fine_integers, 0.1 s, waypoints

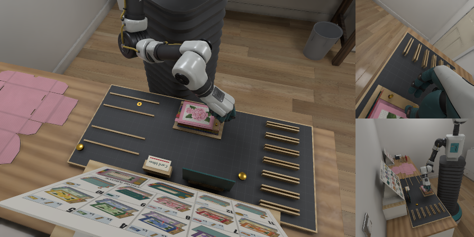R 433 -253 91, 0 2 -100, 90 44 1, 21, tips 15 29 124, 23 65 125, 6 65 125, -10 40 66, -21 39 60. Base. Camera 648 -627 725, -40 35 -85, 69 73 -3
43299,-25262,9127,-16573,-26587,-311,2105,1513,2869,12444,2344,6454,12526,648,6496,12517,-999,3984,6598,-2110,3891,5954,0,0,0

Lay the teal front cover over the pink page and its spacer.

43439,-26343,9795,-16980,-26205,-433,1409,1513,3569,12244,2343,6154,12426,648,6196,12417,-1007,3983,6579,-2110,3891,5854,41,50,14
